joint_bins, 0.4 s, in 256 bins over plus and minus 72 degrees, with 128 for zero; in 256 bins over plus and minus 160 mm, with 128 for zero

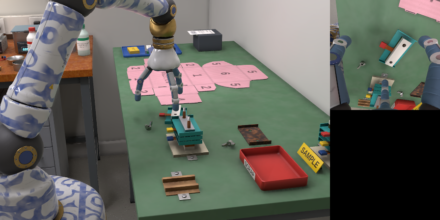R joints -31 25 15 86 -7 71 63, 420 328 914, 0 -1 -100, 96 -26 0, 138, tips 0 -77 147, 67 38 146, -67 39 147. Torso joints 392. Base. Camera 253 -830 1362, 13 91 -38, 99 -15 -2

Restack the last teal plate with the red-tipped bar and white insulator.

127 130 128 129 127 126 128 248 128 128 128 128 128 128 128 128 128 128 128 128 128
